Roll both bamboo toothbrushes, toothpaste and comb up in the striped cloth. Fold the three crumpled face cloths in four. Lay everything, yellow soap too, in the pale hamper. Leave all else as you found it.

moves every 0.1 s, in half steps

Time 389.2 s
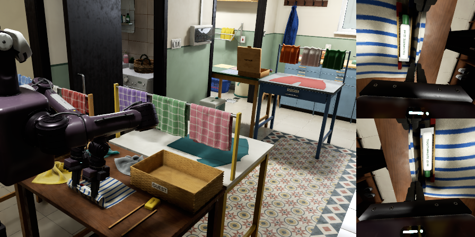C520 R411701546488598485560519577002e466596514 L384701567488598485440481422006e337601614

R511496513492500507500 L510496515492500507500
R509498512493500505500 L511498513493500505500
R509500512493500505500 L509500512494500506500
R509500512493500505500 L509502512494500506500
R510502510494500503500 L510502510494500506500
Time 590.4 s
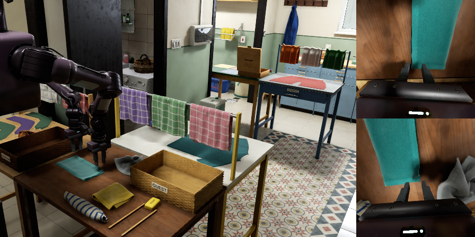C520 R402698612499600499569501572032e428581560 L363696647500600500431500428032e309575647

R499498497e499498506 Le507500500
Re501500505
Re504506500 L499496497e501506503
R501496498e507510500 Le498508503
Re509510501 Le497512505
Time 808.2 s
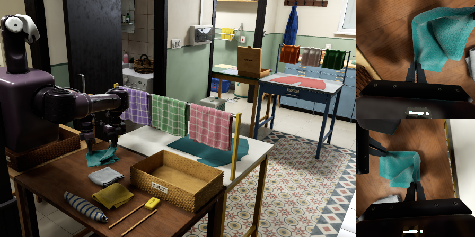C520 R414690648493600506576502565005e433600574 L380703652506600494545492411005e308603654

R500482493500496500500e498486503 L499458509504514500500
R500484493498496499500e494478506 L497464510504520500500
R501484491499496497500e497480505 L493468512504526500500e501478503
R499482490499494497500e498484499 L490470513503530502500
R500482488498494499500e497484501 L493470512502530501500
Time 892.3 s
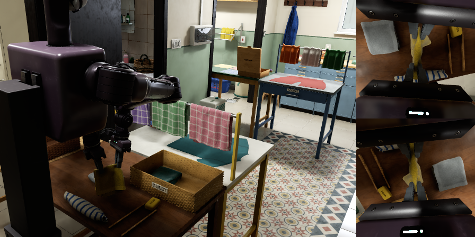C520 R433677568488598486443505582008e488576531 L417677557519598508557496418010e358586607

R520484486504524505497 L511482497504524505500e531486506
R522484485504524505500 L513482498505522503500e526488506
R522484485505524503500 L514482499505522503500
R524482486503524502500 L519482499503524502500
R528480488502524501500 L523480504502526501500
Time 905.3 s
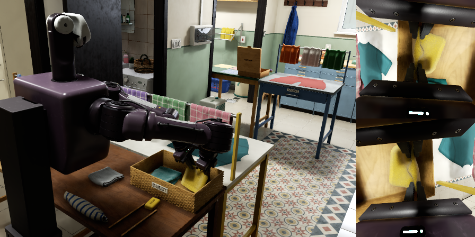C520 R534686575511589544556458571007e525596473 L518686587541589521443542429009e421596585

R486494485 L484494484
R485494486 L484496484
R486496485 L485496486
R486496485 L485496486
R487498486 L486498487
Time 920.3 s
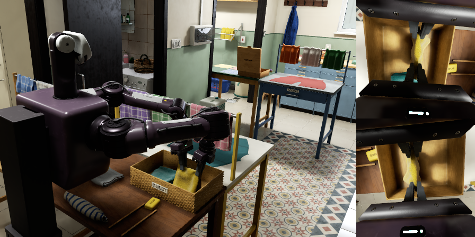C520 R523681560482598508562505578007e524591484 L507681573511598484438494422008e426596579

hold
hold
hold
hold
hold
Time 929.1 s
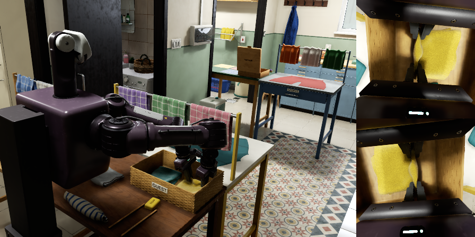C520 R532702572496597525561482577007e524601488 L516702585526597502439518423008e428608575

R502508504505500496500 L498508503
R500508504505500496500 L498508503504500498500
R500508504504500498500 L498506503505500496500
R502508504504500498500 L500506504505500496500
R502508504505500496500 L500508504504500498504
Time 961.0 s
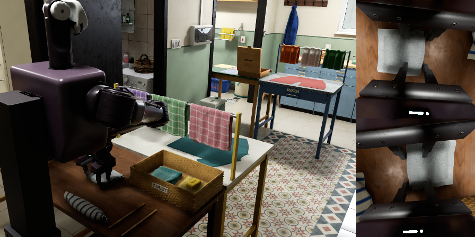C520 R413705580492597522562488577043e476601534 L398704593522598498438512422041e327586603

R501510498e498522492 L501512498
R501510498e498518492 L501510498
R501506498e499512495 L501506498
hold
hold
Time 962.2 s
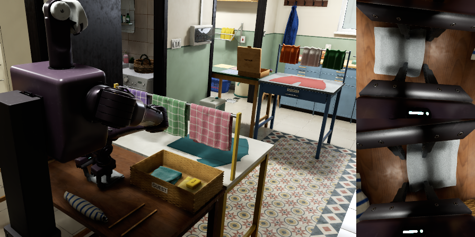C520 R413708581492597522562488577044e476605532 L398708593522598498438512422041e329587604

R501502498500500500494 L501502498500500500495
hold
L501498498
L501500498
hold
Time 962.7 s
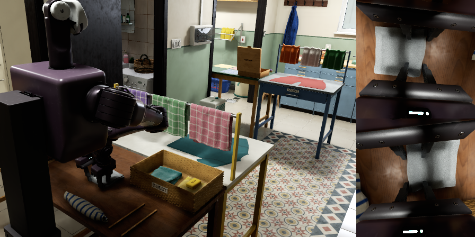C520 R413708581493597522562488577038e476606532 L398708593522598498438512422036e329588604

hold
R501500498500500500494 L501500498500500500494
R501502498
hold
L501502498
R500502500
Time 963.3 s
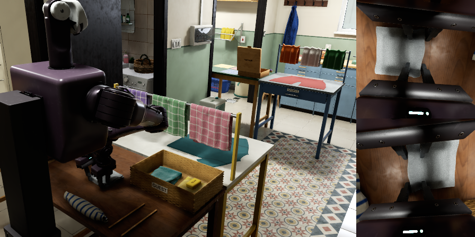C520 R413708581493597522562487577032e476606532 L398708593522598498438512422030e329588604

hold
hold
hold
hold
R501502498
hold
hold
hold
hold
hold
hold
hold
hold
R501504498
hold
R501502498
hold
hold
hold
hold
L501502498
hold
hold
hold
hold
L501500498
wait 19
R501502498500500500494 L501500498500500500494
hold
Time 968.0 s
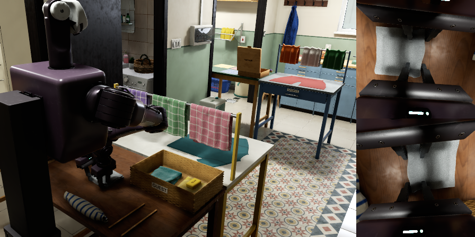C520 R413709581493597522562487577032e476606532 L398708593522598497438512422030e329588604

hold
hold
R499502497499500502497
hold
R499502497500498500494 L499502497500500500494
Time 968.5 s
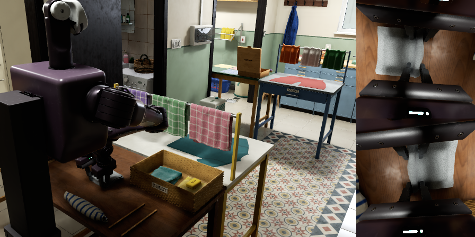C520 R413709581492597522562487577019e476606532 L399708594522598498438512422020e329588604

hold
R501502498500500500494 L501502498500500500494
L501500498
L501500498500500500497
hold
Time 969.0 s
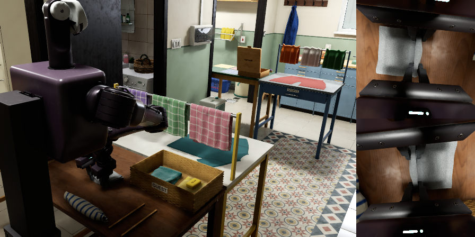C520 R413708581493597522562487577015e476606532 L399708594522597498438512422014e329588604

R501502498500500500495 L500502500500500500495
hold
R503504499500500500496
R503502499 L500502500
L502502501502500501496
hold
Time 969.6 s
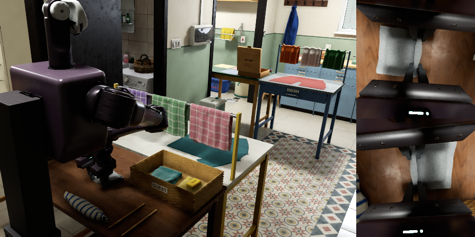C520 R413708582493597522562487577011e476605532 L399708594522597498438512422012e329588604

R503504499498500499496
R503504499500500500504 L500500500500500500500
R504504498500500500504
R504502498 L501502498500500500504
hold
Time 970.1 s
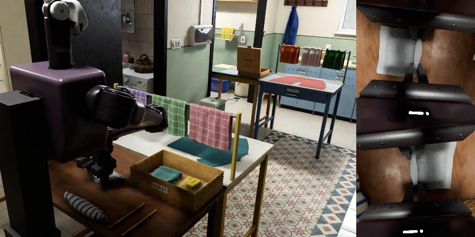C520 R414708582492597522562487577010e476605532 L399708594522597497438512422011e329588604

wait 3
L500502500
hold
hold
R504500498 L500496500
R504486498e497484501 L500484500e503484502
R502470497e497468501 L500468500e505468503
R500456496e500460500 L499454497502500501504e502460501
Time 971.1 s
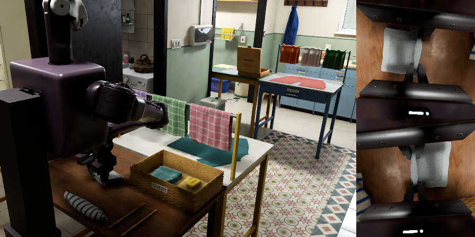C520 R414703582493597522562488577009e476602532 L399703594522597497438512422011e329584604

R500454496500500500504e500460500 L500452496e498460499
R502456497e497460501 L499456497e500460500
R499466497e496464500 L498468499e508464502
R501482498e493476500 L500484500e510478503
hold
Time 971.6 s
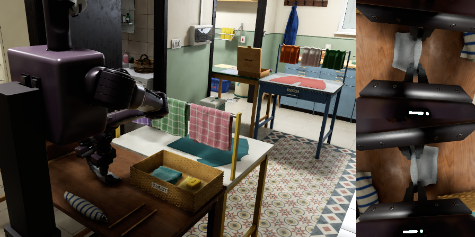C520 R414695582492597521562488577009e476592532 L399694594522598497438512422010e329574604

R502500497
hold
L499496497
hold
hold
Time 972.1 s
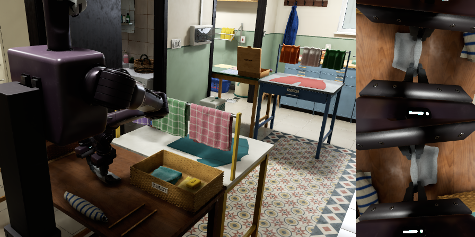C520 R414695582492597522562488577009e476592532 L399694594522597498438512422010e329574604

R505482499 L503484499499500502500
R509468501497500501500 L506468501
R511462502496500502500 L508462502498500503500
R509462501 L506464501496500502500
R509462501497500501500 L506464501
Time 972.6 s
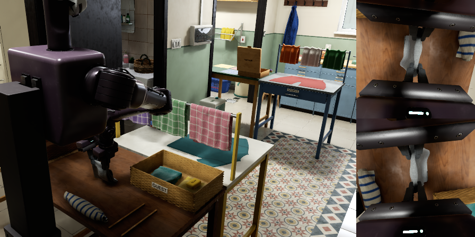C520 R416686583491598520562490578009e479588532 L401686595521598495438509422010e328571604

R509462501496500502500 L506464501499500502500
R509462501496500502500 L508464502498500503500
R510462499 L509464501498500503500
R520460498497500501500 L517460498498500503500
R527460493496500502500e525472496 L524458495498500503500
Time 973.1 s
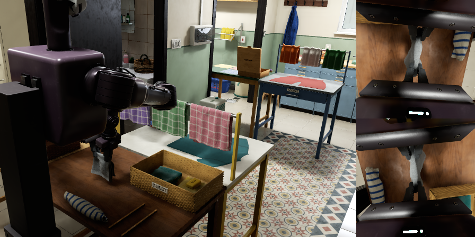C520 R419676583489598517562494578009e484583532 L404676595519598493438506422010e327569604

R528458491 L527458493498500503500
R529460489496500502500 L527460490496500502500
R529460489 L526460492496500502500
R528458491497498501500 L526458495498500503500e529484514
R528458491496500502500 L527458493498500503500
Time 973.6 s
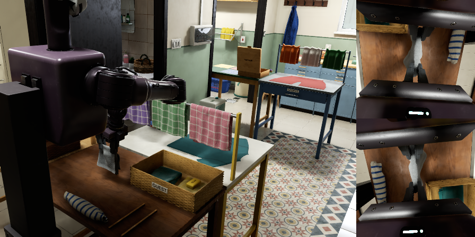C520 R426666582487598515562496578009e492577529 L411666594517598490438503422010e333565607

R530458492496500502500 L527458493498500503500
R530458492496500502500 L527460493498500503500
R530460492 L527460493496500502500
R533470491497500501500 L533470491496500502500
R538482490 L537482492
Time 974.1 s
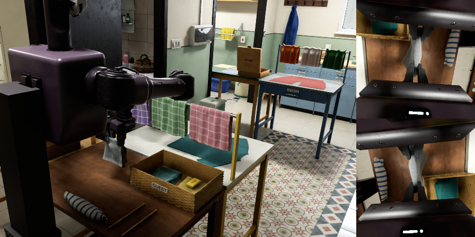C520 R434655581485598512562500578009e499571525 L419656593515598488438500422010e340562610

R542486492497500501500 L539486493499500502500
R540486491496500502500 L539486493499500502504
R540486491 L539486493498500503500
R540486491499500502500e520486482 L537486492
R540486491499500502500e520482482 L537486492499500502500
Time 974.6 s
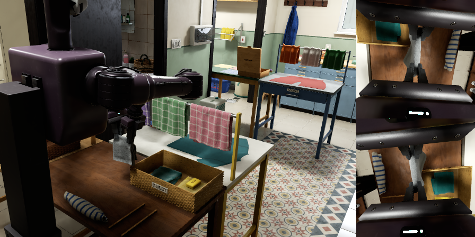C520 R447651579483598510562502578009e506568519 L431651591513598486438497422010e352561613

R541488489497500501500e517490482 L539486493
R541488489497500501500e516488484 L539486493499500502500
R542486492497500501500e516478484 L539486493e549490503
R542486492e515472483 L537488492498500503500
R542486492499500502500e516474484 L539488493
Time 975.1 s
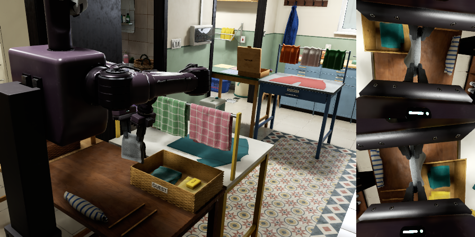C520 R458648578482598509562504578009e511563514 L442648590512598484438495422009e363559613

R545494494 L542492495
R549498499497500501500 L547496499499500502500
R550500501 L547500502
R551500504 L548500505
R549500503 L548500505
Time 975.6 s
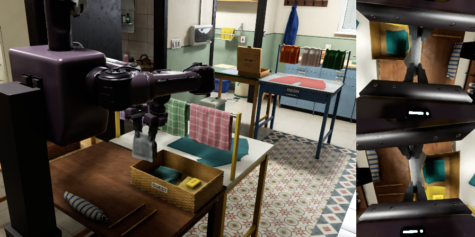C520 R471647579481598507562506578009e514561509 L456647591511598484438494422009e376559612

R548498500499500502500 L547500502497500501500
R550498501 L547500502
R547500502498500499500 L543500502
R528500500 L525502501
L507502500
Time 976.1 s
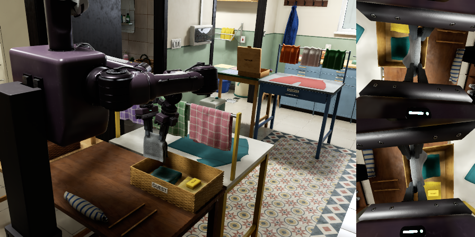C520 R481647580481598507562507578009e516560507 L466647592511598483438493422009e387560609

R499498497 L497500498
hold
hold
hold
hold
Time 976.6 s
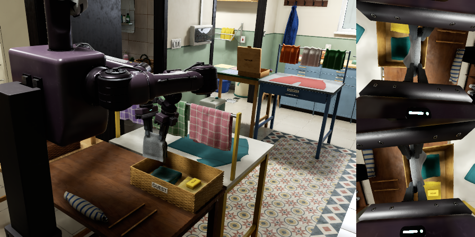C520 R481647580481598507562507578009e516560507 L466647592511598483438493422009e387560609

hold
hold
hold
hold
hold
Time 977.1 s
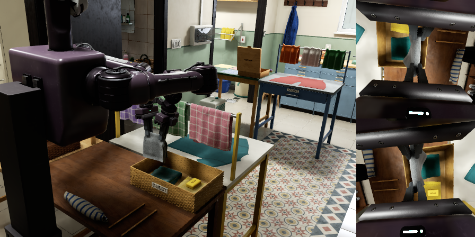C520 R481647580481598507562507578009e516560507 L466647592511598483438493422009e387560609

hold
R509500512504500498500 L506502513504500498500
R520500525508500493500 L517502526508502493500
R524500530509500492500 L521502531511502493500
R524500530509500492500 L521502531511500493500
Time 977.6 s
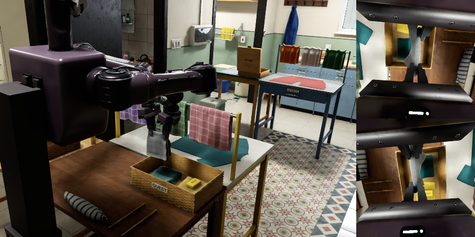C520 R486647585485598512562500578009e515560507 L470647597515598488437500422009e388560609

R525500528509500492500 L521502531511500493500e514492496
R523500527509500492500 L521500531511500493500
R525502528509500492500 L521500531511500493500
R524502530510500490500 L520504530511500493500
R524500530510500490500 L521502531509500492500
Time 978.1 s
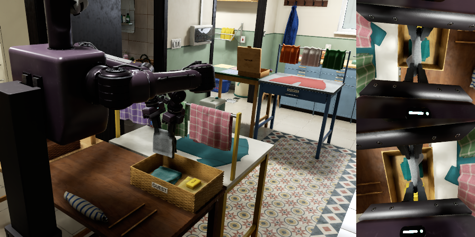C520 R492648593491598520562490578009e514559510 L476648605521598496438511422009e390558608

R524500530510500490500 L521502531509500492500
R524500530509500492500 L521502531511500493500
R523498527509500492500 L518502529511500493500
R514498515507500495500 L512500516507500495500
L501500505
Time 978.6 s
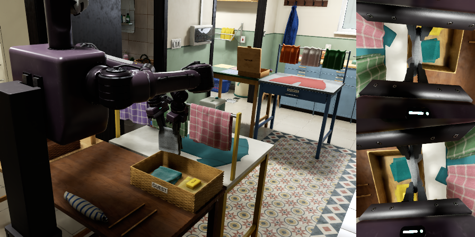C520 R498648601497596527561480577009e513560511 L482648613527596504439520423009e391559608

hold
hold
R499500497
R501508498e496512507 L497508501e506512497
R501522498e496526507 L497524501e506528497
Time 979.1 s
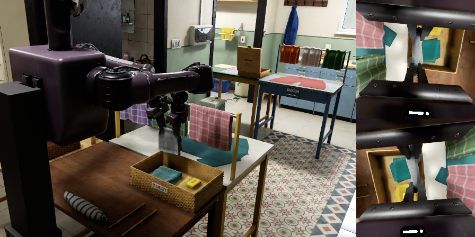C520 R498650601497596528561480577009e513561511 L482650613528596504439521423009e392560608

R499536497e496540507 L497538498e505540499
R499548497e496548507 L497548498e506546497
R499554497e496552507 L497554501e508552498
R499552497e496550507 L498552499e506552497
R499544497e496548507 L497546498e505546499
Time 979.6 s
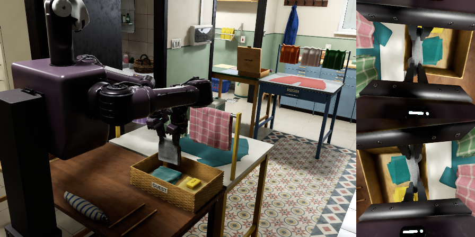C520 R498663601497596527561480577009e513573511 L482663613527596504439521423009e392572608

R499540497e496546507 L497542498e505548499
R499540497e496546507 L496542500e504546498
R499538497e496542507 L496540500e505542499
R501530498e497536505 L498528499e506536497
R501514498e497522505 L497514501e505522499
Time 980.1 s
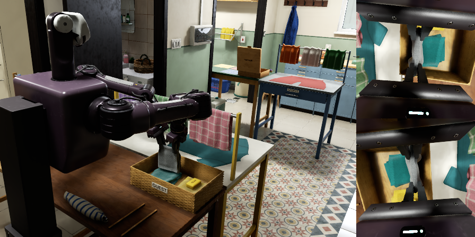C520 R498673601497596528561480577009e513584511 L482673613527596504439521423009e392583608

Re497508505
hold
hold
R499500497
hold
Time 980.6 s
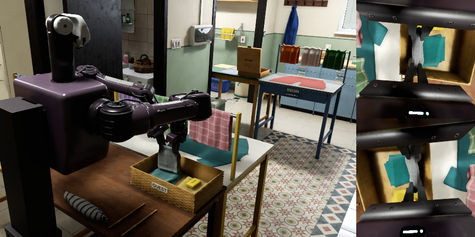C520 R498673601497596528561480577009e513585511 L482673613528596504439521423009e392584608

R503504502501502498500 L501506503
R508508507502502497500 L505510507503500499500
R509510508503500495500 L507512511504500498500
R509510508503500495500 L507512511504500498500
R508510509 L505512512504500498500
